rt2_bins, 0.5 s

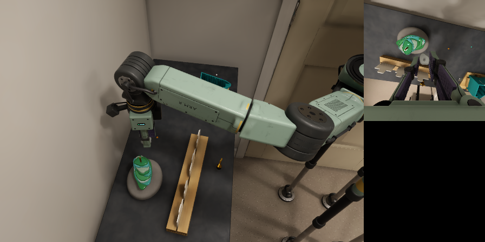R 797 195 178, 0 0 -100, 19 -98 0, 22. Camera 634 617 840, 9 -60 -80, -99 -15 0

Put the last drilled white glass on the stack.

0 123 158 133 128 128 156 216
